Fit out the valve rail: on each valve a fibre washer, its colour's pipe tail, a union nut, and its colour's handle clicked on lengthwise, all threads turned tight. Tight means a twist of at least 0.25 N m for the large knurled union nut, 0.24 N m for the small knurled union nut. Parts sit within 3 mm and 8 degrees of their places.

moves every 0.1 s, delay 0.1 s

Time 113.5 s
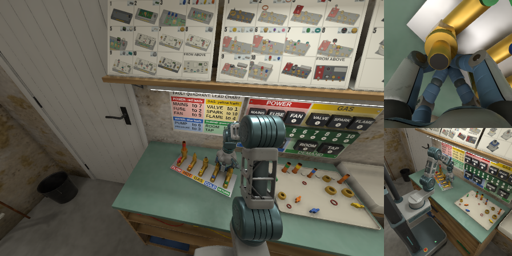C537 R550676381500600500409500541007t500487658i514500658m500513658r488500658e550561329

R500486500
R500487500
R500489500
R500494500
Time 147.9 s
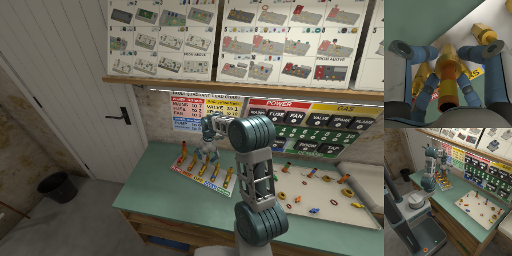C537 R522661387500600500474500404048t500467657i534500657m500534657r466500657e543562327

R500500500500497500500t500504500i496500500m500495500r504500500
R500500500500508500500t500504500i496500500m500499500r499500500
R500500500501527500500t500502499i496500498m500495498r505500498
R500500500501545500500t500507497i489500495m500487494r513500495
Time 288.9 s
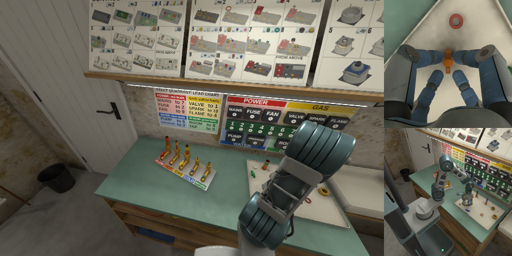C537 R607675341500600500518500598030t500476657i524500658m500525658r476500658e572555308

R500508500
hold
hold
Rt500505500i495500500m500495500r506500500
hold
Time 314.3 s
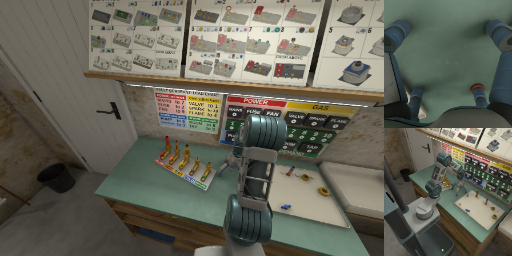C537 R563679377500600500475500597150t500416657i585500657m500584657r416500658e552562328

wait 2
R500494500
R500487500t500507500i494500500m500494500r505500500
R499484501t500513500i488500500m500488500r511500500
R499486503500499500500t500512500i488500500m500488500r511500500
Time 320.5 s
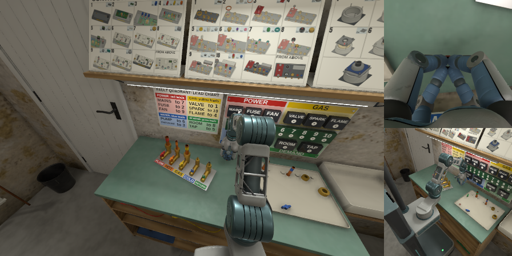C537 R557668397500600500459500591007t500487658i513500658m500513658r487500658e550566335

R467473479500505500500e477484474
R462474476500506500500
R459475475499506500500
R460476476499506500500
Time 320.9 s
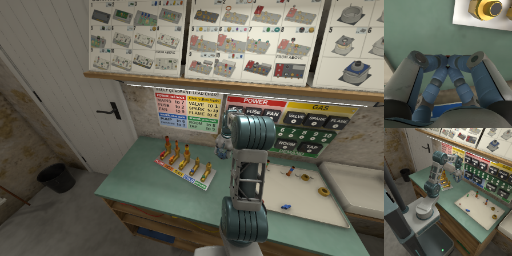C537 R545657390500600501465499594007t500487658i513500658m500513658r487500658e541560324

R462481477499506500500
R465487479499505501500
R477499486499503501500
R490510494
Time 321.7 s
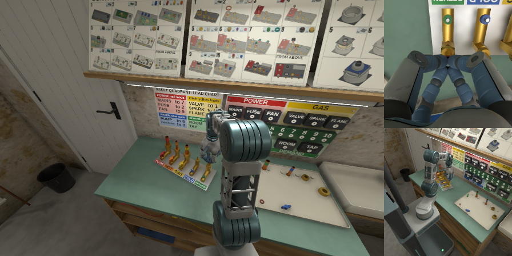C537 R526651378500600500475500597007t500487658i513500658m500513658r487500658e532556313

R501504500
R500508500
R500511500
R500510500
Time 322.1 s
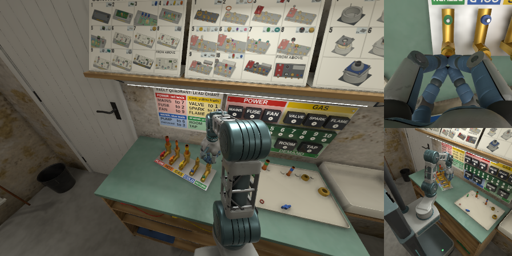C537 R526653378500600500475500597007t500487658i513500658m500513658r487500658e532556314

R500506500
hold
hold
Rt500514492i479500487m500479487r521500487
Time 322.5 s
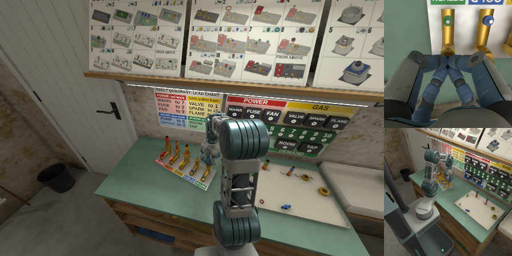C537 R526656378500600500475500597007t500487658i513500658m500513658r487500658e532556315

Rt500503496i492500493m500493493r508500493
Rt500491499i508500498m500508498r492500498
Rt500487500i513500500m500514500r487500500
Rt500486501i515500501m500516501r485500501
Rt500493501i510500501m500509501r491500501
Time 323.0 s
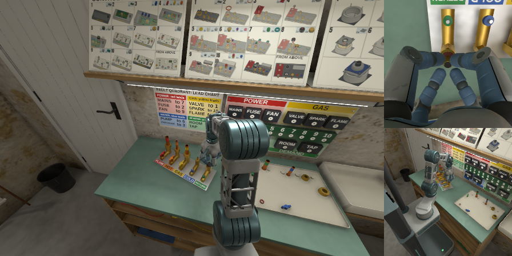C537 R526656378500600500475500597025t500477657i521500657m500521657r479500657e532556315

Rt500498500i504500500
hold
Rt500501500
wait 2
R501492500
R504485500
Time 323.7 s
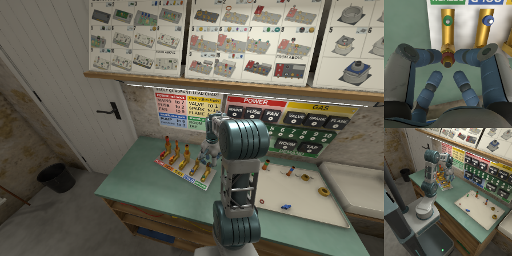C537 R526656378500600500475500597034t500474658i527500657m500527657r473500657e532556315

R518485501500499500500
R534490502500497500500
R548495503500497500500
R553499504500497500500
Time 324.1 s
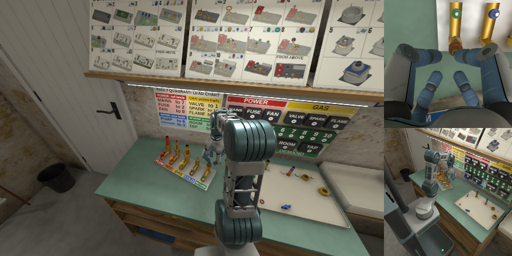C537 R533650379500600500473500596034t500474658i527500657m500527657r473500657e536555313

R555501504500496500500
R555501504500496500500
R555501504500496500500
R555501504500497500500
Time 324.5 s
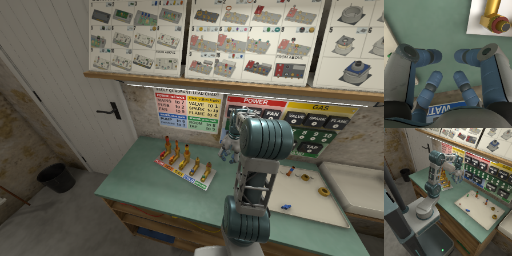C537 R556650380500600500468500595034t500474658i527500657m500527657r473500657e546556315

R555501504500497499500
R554501504500496499500
R554501504500496500500
R555502504501497500500
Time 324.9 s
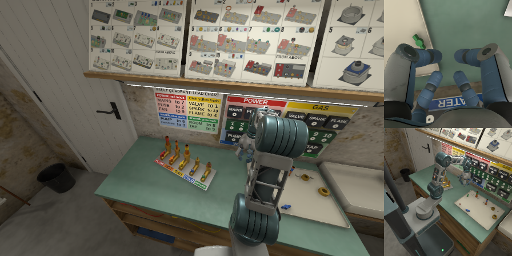C537 R579651382500600500463500593034t500474658i527500657m500527657r473500657e558557320

R555502503501497499500
R553502503500496499500
R550505504500496500500
R544510503
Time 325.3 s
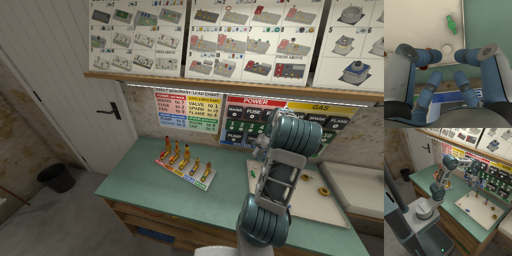C537 R602651384500600500458500591034t500474658i527500657m500527657r473500657e572561324

R528515502501499499500
R511516501501499499500
R502510501
hold
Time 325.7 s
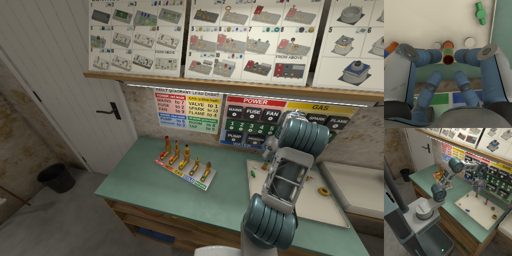C537 R615657385500600500455500589034t500474658i527500657m500527657r473500657e580566328

R500500500
hold
hold
hold
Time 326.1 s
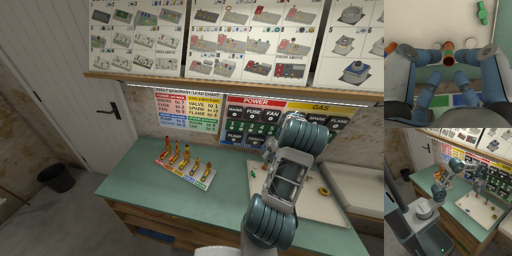C537 R615658385500600500455500589034t500474658i527500657m500527657r473500657e580566328

R499507500
R499516500
R499523500
R500525500
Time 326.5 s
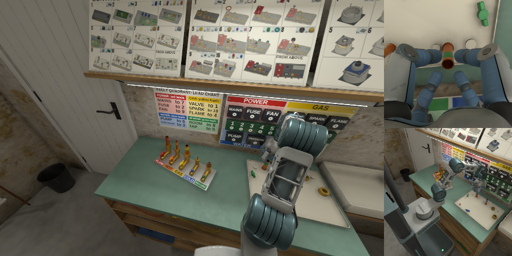C537 R615661385500600500455500589034t500474658i527500657m500527657r473500657e581567329

R500523500
R500518500
R500510500
hold
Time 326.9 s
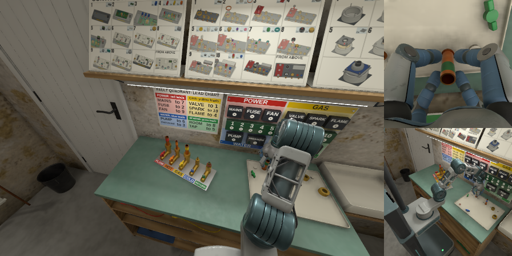C537 R615670385500600500455500589034t500474658i527500657m500527657r473500657e582569331

hold
R500500500t500505500i495500500m500495500r505500500
hold
Rt500505500i495500500
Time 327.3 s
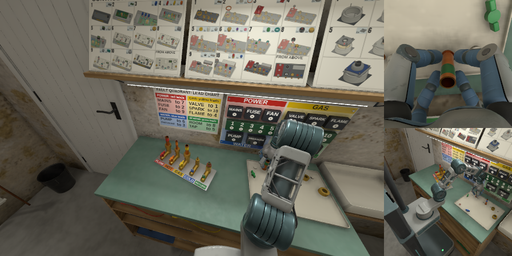C537 R615671385500600500455500589030t500476658i525500657m500525657r475500657e583570332

Rt500505500i495500500m500495500r505500500
Rt500505500i495500500m500495500r505500500
Rt500505500i495500500r505500500
Rt500501500i495500500m500498500r505500500
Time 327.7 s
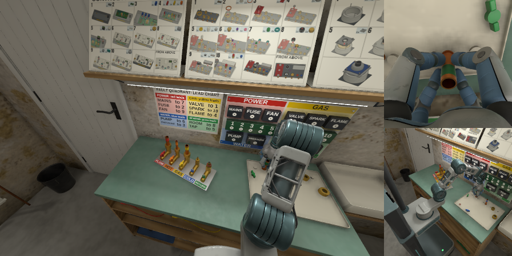C537 R615671385500600500455500589019t500482658i519500658m500520658r481500658e583570332

Rt500503499i497500499m500497499r503500499
Rt500507496i491500495m500491495r508500495
Rt500511494i486500492m500485492r514500492
Ri485500492m500484492r515500492
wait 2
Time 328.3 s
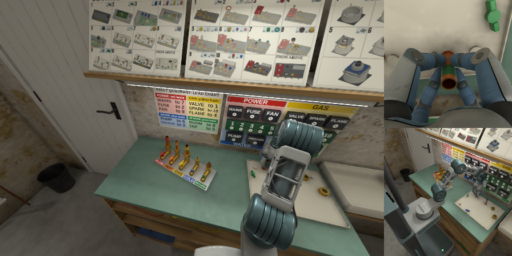C537 R615671385500600500455500589016t500483657i517500657m500518657r482500657e583570332

R500492500
R496483499
R482478498500501500500e482489493
R466478497500502500500
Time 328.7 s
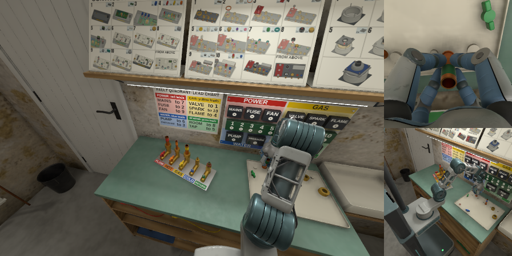C537 R613667385500600500456500590016t500484657i517500657m500518657r482500657e581568331

R453480498500503500500
R449483496499504500500
R447485496499504500500
R445485496499503500500
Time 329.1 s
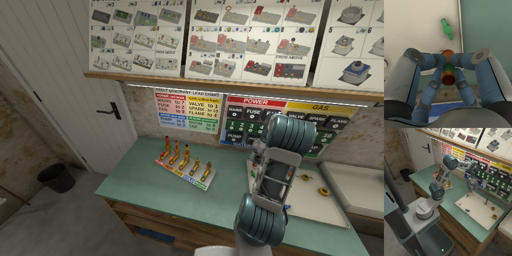C537 R594659384500600500460500592016t500484657i517500657m500519657r482500657e569562326

R446484496500503501500
R447484496500504501500
R447484496500504500500
R445485496499503500500
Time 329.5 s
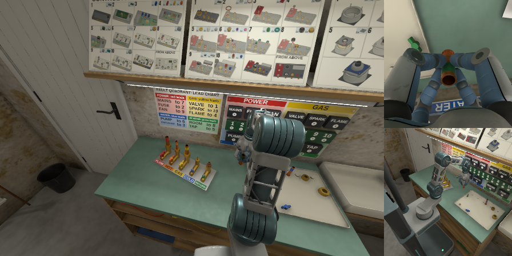C537 R571653382500600501465499594016t500484657i517500657m500519657r482500657e555557319

R446485496499503501500
R447484496500504501500
R447484496500504500500
R446485495499503500500
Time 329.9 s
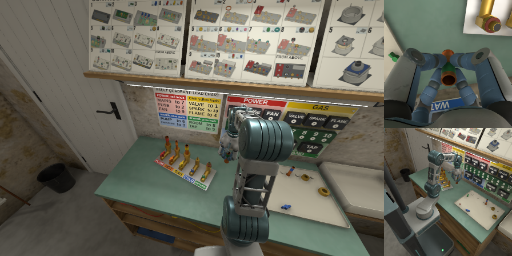C537 R548646380500600501470499595016t500484657i517500657m500519657r482500657e543555313

R449490496499503501500
R455495497500503501500
R470505498
R486512499500501500500
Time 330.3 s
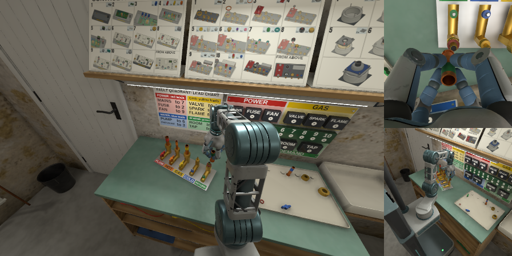C537 R528642378500600500474500597016t500484657i517500657m500519657r482500657e535554310

R497510500
R500504500
hold
hold
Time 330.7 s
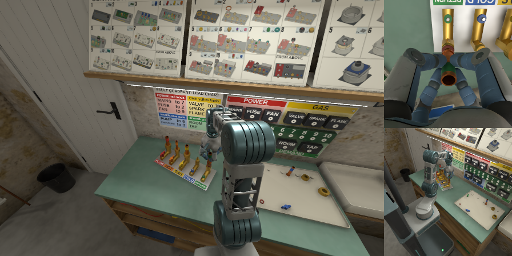C537 R526646378500600500475500597016t500484657i517500657m500519657r482500657e533555311

R501503500
R501507499t500508496i485501492m500484492r514501493
R501510499
R501510500
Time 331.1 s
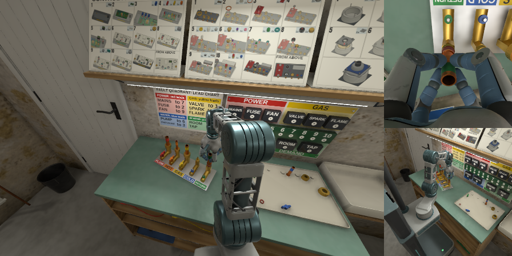C537 R526648377500600500475500597016t500484657i517500657m500518657r482500657e533555311

R500511500
R500510500i486501492r514501493
R500506500i486501492r514501493
Ri486501493r514501493
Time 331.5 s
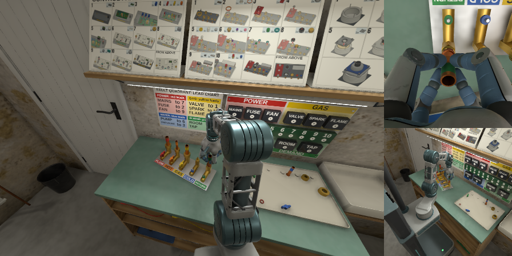C537 R526651378500600500475500597016t500484657i517500657m500518657r482500657e533555313

Ri486501493r514501493
Ri486501493r514501493
R500504500i486501493r514501493
R500499500i486501493r514501493
R500493500i486501493r514501493
R500488500i486501493r514501493
R500487499i486501493r514501493
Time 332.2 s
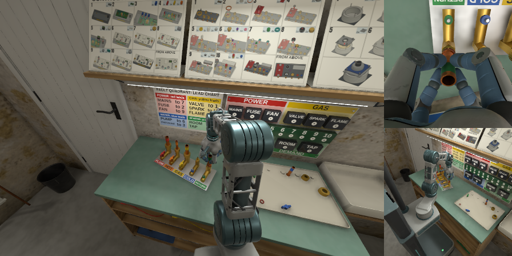C537 R526650377500600500475500597016t500483657i517500657m500518657r482500657e533555312

R501494499i486501493r514501493
R502503499t500508497i486501493r514501493
R502508499i486501493r514501493
R501510500i486501493r514501493
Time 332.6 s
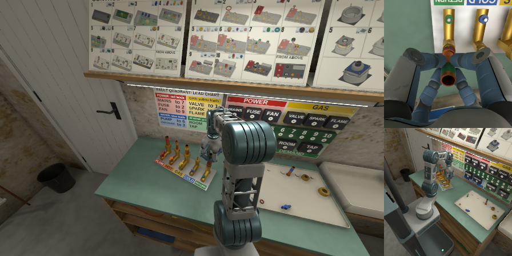C537 R527648377500600500475500597016t500483657i517500657m500518657r482500657e533555311

R501510500i486502493r514502493
R501510500i486502493r514502493
R501506499i486502493r514502493
Ri486502493r514502493
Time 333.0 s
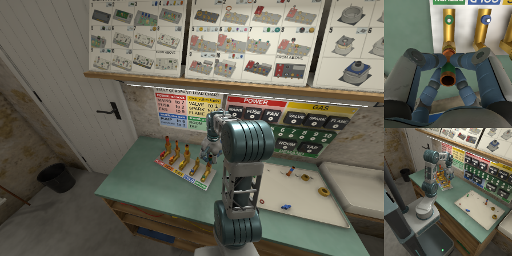C537 R527651378500600500475500597016t500483657i517500657m500518657r482500657e533555312

R501505499t500508496i486502493r514502493
Ri486502493r514502493
R501504499i486502493r514502493
R501499499i486502493r514502493
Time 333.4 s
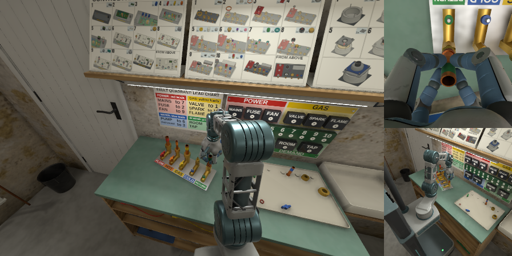C537 R527651378500600501475499597016t500484657i517500657m500518657r483500657e533555313

R501493499i486502493r514502493e497500497
R501488499i486502493r514502493e497499495
R500486499i486502493r514502493
R499494501i486502493r514502493
